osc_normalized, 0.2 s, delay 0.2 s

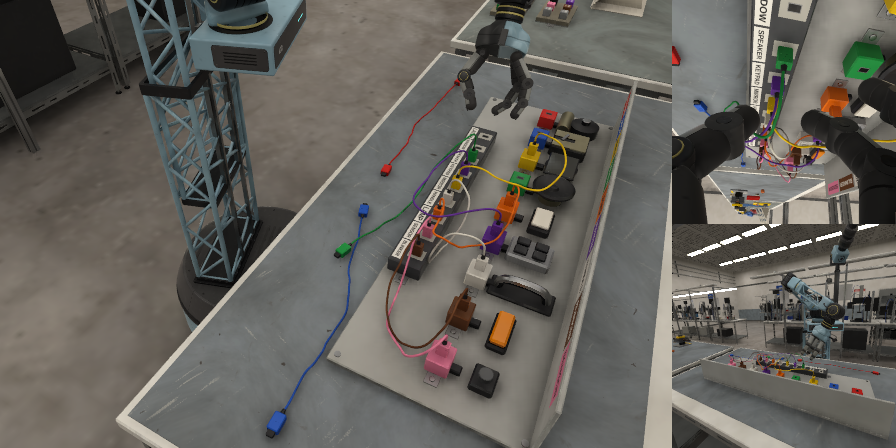R 676 -139 180, -11 -50 -86, 98 -18 -2, 34, tips 0 -33 176, 30 67 178, 0 25 178, -30 66 178. Base. Camera 528 -1200 773, -13 71 -69, 98 18 0

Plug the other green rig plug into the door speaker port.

[-0.138, -0.150, 0.042, 0.077, 0.175, 0.323, 0.55, 0.000, 0.000, 0.000, 0.000, 0.000, 0.000, 0.000, 0.000, 0.000, 0.000, 0.000, 0.000, 0.000, 0.000, 0.000]
